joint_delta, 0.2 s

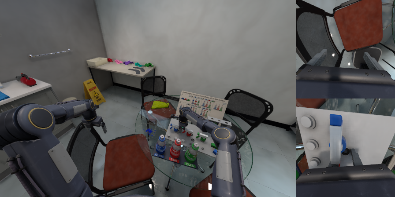R joints 15 75 39 48 -61 73 -61, 655 -195 20, 0 0 -100, 99 -12 0, 32. L joints 18 22 -6 90 -18 61 -16, 445 421 182, 0 0 -100, 0 -100 0, 110. Torso joints 477. Base. Camera 61 12 759, 81 11 -57, 13 -99 0

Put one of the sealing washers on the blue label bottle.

R499501500499500501500486 B500500500
